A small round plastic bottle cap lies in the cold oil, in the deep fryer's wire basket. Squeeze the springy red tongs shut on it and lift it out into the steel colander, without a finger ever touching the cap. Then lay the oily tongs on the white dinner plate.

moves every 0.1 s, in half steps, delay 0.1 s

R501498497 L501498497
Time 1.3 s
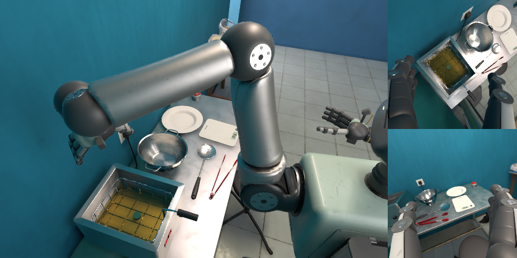C545 R639664427417507556556514582126t500425645i523574647m500574647r477574647e707708333 L444622358487590542587491548126t500576645i523426647m500426647r477426647e527551347

L506506501501496497500t500496500i500504500m500504500r500504500
L513516505499490496500t500493500i500508500m500508500r500508500
L522530514500484493500t500490500i500510500m500510500r500510500
L532544522502476489500t500489500i500510500m500510500r500510500
L538554527501470487500t500491500i500510500m500510500r500510500
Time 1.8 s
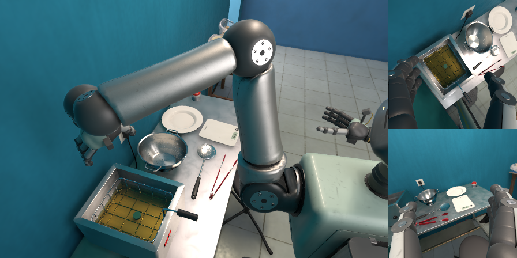C545 R638664427417507556556514581126t500425645i523574647m500574647r477574647e707708333 L448629362487591540580486558111t500566645i523437647m500437647r477437647e529552354

L541558528500466486500t500492500i500511500m500511500r500511500
L542562529501466484500t500494500i500511500m500511500r500511500
L543562531501466484500t500494500i500511500m500511500r500511500
L541560532500466483500t500493500i500504500m500504500r500504500e525514543
L543560534500466483500t500492499i500504500m500504500r500504500e524514539
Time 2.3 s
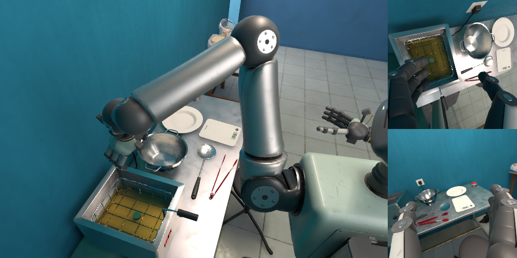C545 R638664427417507556556514582126t500425645i523574647m500574647r477574647e707708333 L460645371489592537555475580087t500556646i523452647m500452647r477452647e536556368

L543560538501466484500t500491499i500503500m500503500r500503500e523516540
L541560542501466484500t500500499i500502500m500502500r500502500e521518544
L541560545500466486500t500492501i500507500m500507500r500507500e517522542
L540562548501466484500t500499500i500502500m500502500r500502500
L538560552501468484500t500496500
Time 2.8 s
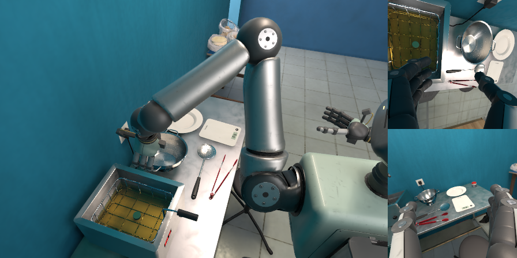C545 R639664427417507556556514581126t500425645i523574647m500574647r477574647e707708333 L471663383491594534523469592074t500548646i523457647m500457647r477457647e541561379

L537560554501466484500t500493500i500503500m500503500r500503500
L538560556501466484500t500499500i500499500m500499500r500499500
L540558558501466484500
L541558557501466484500
L547558550501466484500e519526531
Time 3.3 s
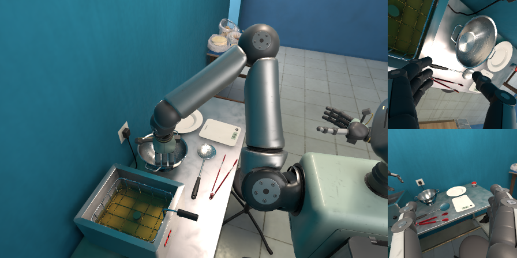C545 R639664427417507556556514581126t500425645i523574647m500574647r477574647e707708333 L482679399495595532488468594073t500546645i523456647m500456647r477456647e545569390

L552558544501466484500
L558558538501466484500
L564558534501466484500
L568556528501466484500
L574556522503466483500
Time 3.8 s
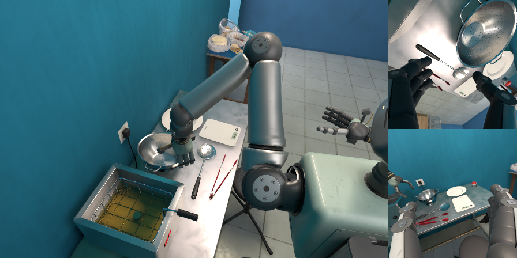C545 R639664427417507556556514581126t500425645i523574647m500574647r477574647e707708333 L498696409499595531454472584073t500547645i523456647m500456647r477456647e552577398

L577556517503466483500e535530522
L581558512500466483500e541532521
L588558508500466483500
L591560505499468484500
L588560505498468487500
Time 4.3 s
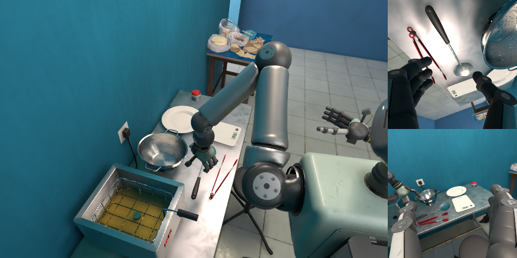C545 R639664427417507556556514582126t500425645i523574647m500574647r477574647e707708333 L521712413503595531427481565073t500547645i523456647m500456647r477456647e564587404

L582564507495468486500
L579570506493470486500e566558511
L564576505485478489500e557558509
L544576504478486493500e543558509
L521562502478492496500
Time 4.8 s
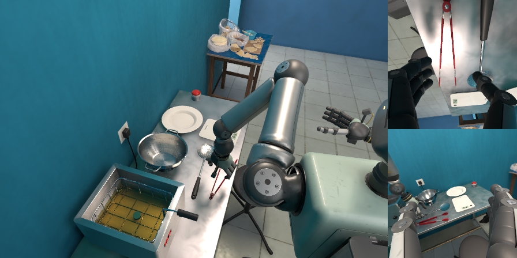C545 R639664427417507556556514582126t500425645i523574647m500574647r477574647e707708333 L540732414506598521412495548073t500547645i523456647m500456647r477456647e581603407

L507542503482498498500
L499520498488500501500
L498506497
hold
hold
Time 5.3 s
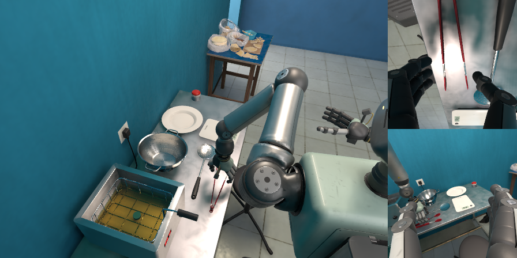C545 R639664427417507556556514582126t500425645i523574647m500574647r477574647e707708333 L541738414506599512412500547073t500547645i523456647m500456647r477456647e582607408

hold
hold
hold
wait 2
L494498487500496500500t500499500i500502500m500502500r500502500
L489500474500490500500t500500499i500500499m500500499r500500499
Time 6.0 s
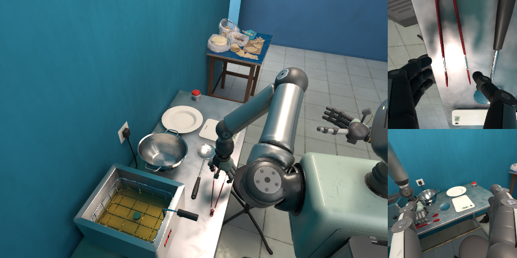C545 R639664427417507556556514582126t500425645i523574647m500574647r477574647e707708333 L541738414506599512412500547073t500547645i523456647m500456647r477456647e582607408

L485502457497484499500t500493500i500503500m500503500r500503500
L483504446497480499500t500499500i500501500m500501500r500501500
L481508440498480501500t500497500i500502500m500502500r500502500
L482514445498482501500t500492499i500505500m500505500r500505500
L485516457497486499500t500499500i500501500m500501500r500501500
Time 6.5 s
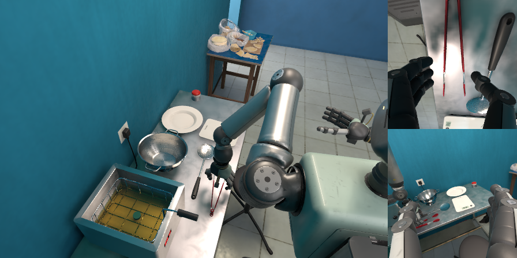C545 R639664427417507556556514582126t500425645i523574647m500574647r477574647e707708333 L536739402504599511405500532068t500543645i523458647m500458647r477458646e578611411

L490514471497490499500
L494508485
hold
hold
L499498498
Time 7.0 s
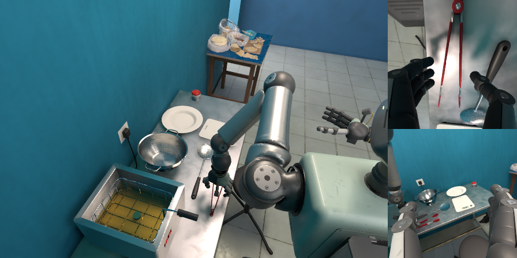C545 R639664427417507556556514582126t500425645i523574647m500574647r477574647e707708333 L535742397503599510404500526065t500542645i523459647m500459647r477459647e575613413

L499500498t500498500i500502500m500502500r500502500
L500514500497498502500t500495500i500505500m500505500r500505500
L500526500491498504500
L500528500491500504500t500495500i500505500m500505500r500505500
L500526500494500502500t500496499i500502500m500502500r500502500e502518503
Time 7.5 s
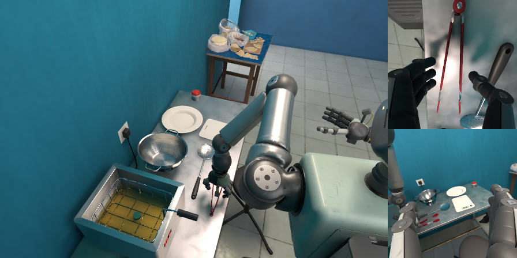C545 R639664427417507556556514582126t500425645i523574647m500574647r477574647e707708333 L535746397501600505403500526057t500538645i523464647m500464647r477464647e579617413

L500522500t500499500e496516505
L499518498t500496500i500504500m500504500r500504500
L496512498t500495500i500505500m500505500r500505500
Li500505500m500505500r500505500
Lt500495500i500505500m500505500r500505500
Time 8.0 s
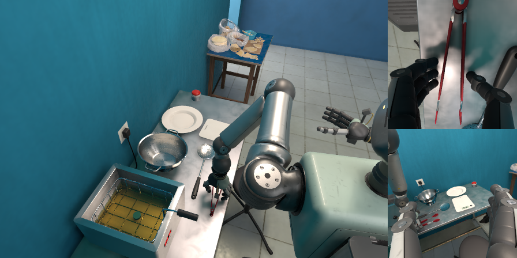C545 R639664427417507556556514582126t500425645i523574647m500574647r477574647e707708333 L535751397501600504403500526047t500533645i523468647m500468647r477468647e578621414

Lt500495500i500505500m500505500r500505500
Lt500495500i500505500m500505500r500505500
Lt500495500i500505500m500505500r500501500
Lt500499500i500505500m500505500
Li500505500m500502500r500499500
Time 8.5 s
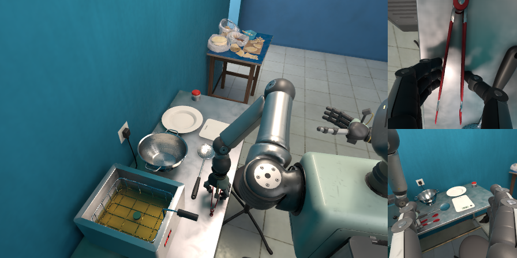C545 R639664427417507556556514582126t500425645i523574647m500574647r477574647e707708333 L535750397501600504403500526037t500529645i523475647m500474647r477471647e578621414

Lt500501500i500505500m500500499
Li500505500
Lt500494498i500502499m500504499r500503499
Lt500486496i500504498m500507499r500507498
Lt500480494i500507497m500510498r500510498
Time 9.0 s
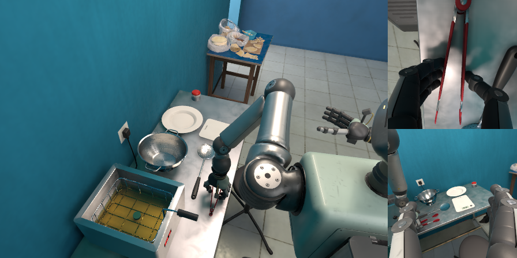C545 R639664427417507556556514582126t500425645i523574647m500574647r477574647e707708333 L535750397501600504403500526034t500527644i523478646m500476646r477473646e578621414

Lt500483495i500508498
Lt500487496i500509498m500509498r500508498
Li500510498m500510498r500508499
Lt500492498i500509498m500509498r500508499
Lt500492498i500508498m500508498
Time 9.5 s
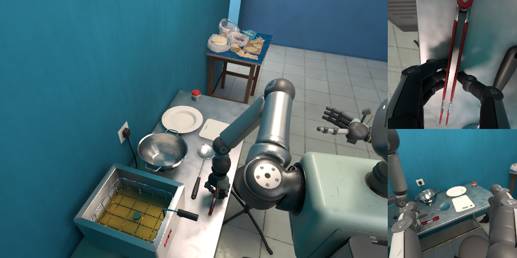C545 R639664427417507556556514582126t500425645i523574647m500574647r477574647e707708333 L535751397501600504403500526013t500515642i523487645m500485645r477482645e578621414

Lt500491498r500505499
Lt500496500i500503500m500504500r500502500
Lt500496500i500503500r500502500
Lm500504499r500503499
Lt500494498i500505499m500506499r500504499
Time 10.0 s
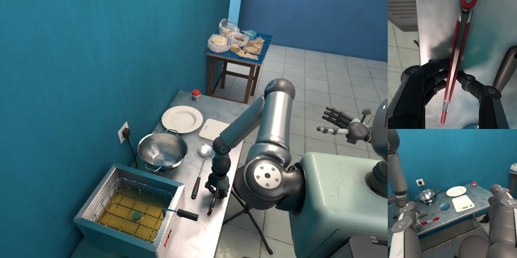C545 R639664427417507556556514582126t500425645i523574647m500574647r477574647e707708333 L535751397501600504403500526011t500515644i523488646m500486645r477484645e578621414

Lt500493497
hold
Lt500492497i500505498
hold
L500494500t500493498i500504499m500505498
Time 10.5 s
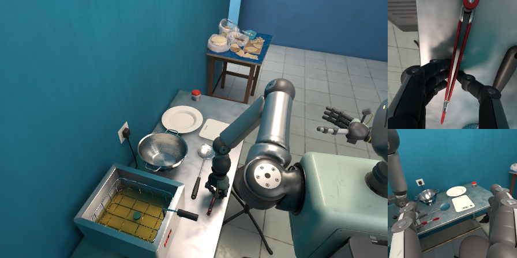C545 R639664427417507556556514582126t500425645i523574647m500574647r477574647e707708333 L535751397501600504403500526009t500514643i523490645m500488646r477485645e578621414

L500478500496500501500r500503499
L497458499492502503500
L488434496488502503500
L478414489483502504500t500492497i500505498m500506498r500504499
L466404482482504502500t500490496i500506498m500507497r500505499
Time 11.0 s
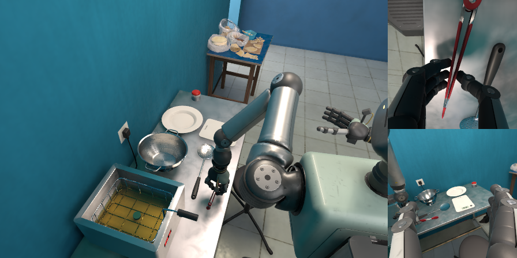C545 R639664427417507556556514582126t500425645i523574647m500574647r477574647e707708333 L532737396498600495404500527009t500514644i523490646m500488646r477485645e581609409

L458402478482504502500t500488496m500508497e495426472
L453404474483504504500t500488495i500507498m500508497r500506499e494432470
L449406472482504505500t500487495m500509497r500506498e496438469
L446410471482504505500r500507498
L444408471482504505500i500508497
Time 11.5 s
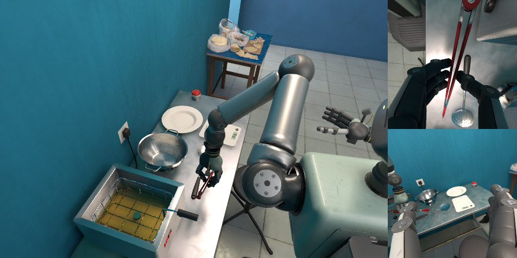C545 R639664427417507556556514582126t500425645i523574647m500574647r477574647e707708333 L519712389494598479405501531008t500514644i523490646m500488646r477486646e580591401

L444412471483506504500
L441414470482508505500
L435418469481510508500e500478483
L431420470482512510500
L428424469482514510500
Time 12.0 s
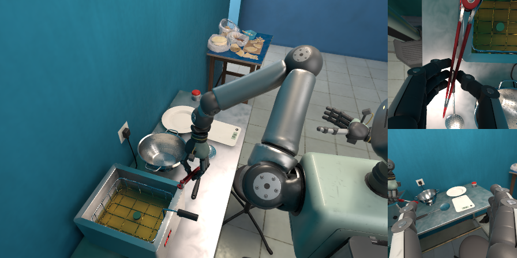C545 R639664427417507556556514582126t500425645i523574647m500574647r477574647e707708333 L502689381486592464408501539008t500514644i523491646m500489646r477487646e579583396

L425426469481516511500
L422430471480520514500
L419434471480522514500
L416436470479524515500e500524517
L419442471480526516500
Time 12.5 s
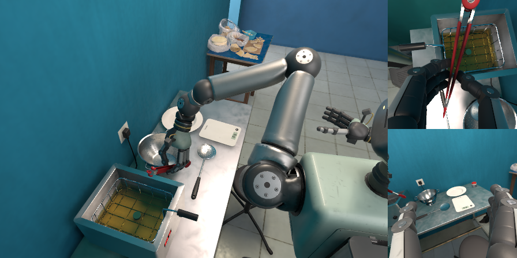C545 R639664427417507556556514582126t500425645i523574647m500574647r477574647e707708333 L481670373468582453417499555008t500514644i523491646m500489646r477487646e579587399

L421446474479526519500
L426448473478526520500m500510496r500506498
L434454475478526520500
L441458475479524522500
L451464478480520524500
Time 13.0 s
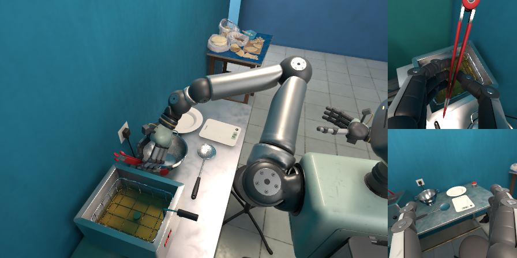C545 R639664427417507556556514582126t500425645i523574647m500574647r477574647e707708333 L461657367443564449432499573007t500514644i523491646m500489646r477487646e580598405

L458472478478520525500e512552518
L465480478478518527500e515560519
L471492479480516528500
L475510481482516527500
L479526480483514524500
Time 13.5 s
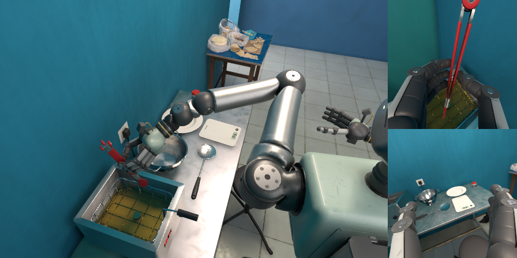C545 R639664427417507556556514582126t500425645i523574647m500574647r477574647e707708333 L451653362422538450445499584007t500514644i523491646m500489646r477487646e582615411

L485536486489510515500
L493538493495504506500
R501498497 L499524496
hold
hold
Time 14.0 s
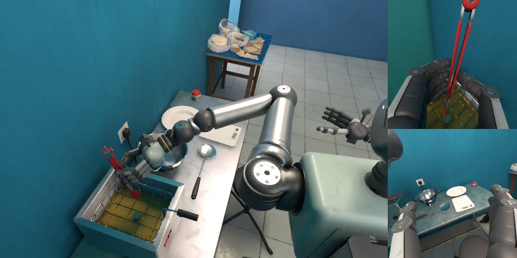C545 R639664427417507556556514582126t500425645i523574647m500574647r477574647e707708333 L449660360418529451449500586007t500514644i523491646m500489646r477487646e581627413

hold
hold
hold
L491514494
L482530488
L471552483e462536516
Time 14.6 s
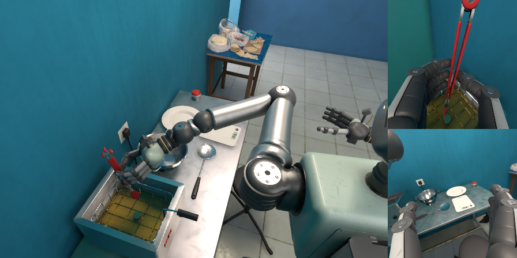C545 R639664427417507556556514582126t500425645i523574647m500574647r477574647e707708333 L448663359418530451449500586007t500514644i523491646m500489646r477487646e579629414

Re499502503 L464568479e452550516
L461582476e447564515
L464588476500502500500e452572508
L473586482e467572501
L485578489e479562495
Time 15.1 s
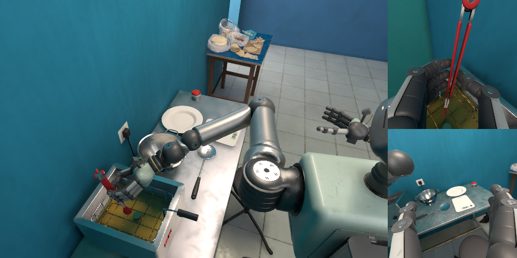C545 R639664427417507556556514582126t500425645i523574647m500574647r477574647e707708333 L438685354418529451449500586007t500514644i523491646m500489646r477487646e566646417

L494562495e491544494
L501542497e497524495
L503520498e501510497
L501504497e502504499
hold
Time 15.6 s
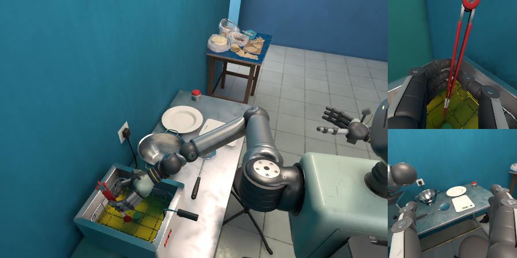C545 R639664427417507556556514582126t500425645i523574647m500574647r477574647e707708333 L438695353418529452449500586007t500514644i523491646m500489646r477487646e565653416

hold
hold
Li500507498m500511495r500505498
hold
L503498498
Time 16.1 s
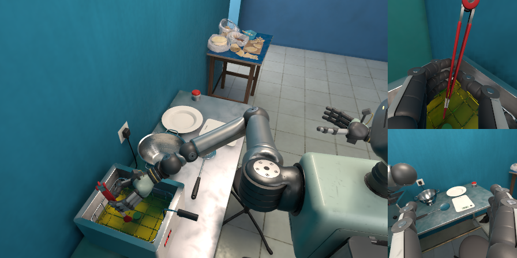C545 R639664427417507556556514582126t500425645i523574647m500574647r477574647e707708333 L438695353418529452449500586007t500514644i523491646m500489646r477487646e565653416

hold
hold
hold
Lt500490497i500505498m500508497r500504499
L499502498t500497499i500502500m500503499r500501500
